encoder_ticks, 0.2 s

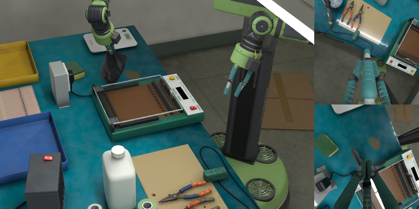R joints 84 81 -106 94 -89 95 141, 297 -479 924, -46 -4 -89, -72 61 34, 4. L joints 82 37 -80 110 -108 80 -97, 506 67 1037, 31 -21 -93, 12 -96 25, 30. Torso joints 791. Camera 1810 391 1974, -73 -32 -60, -42 91 2
3003,2966,840,3122,1041,3128,3647,4,2981,2464,1138,3304,818,2960,942,30,791

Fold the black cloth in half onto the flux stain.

2969,3013,824,3187,1015,3070,3669,0,2981,2464,1138,3305,818,2960,942,30,791
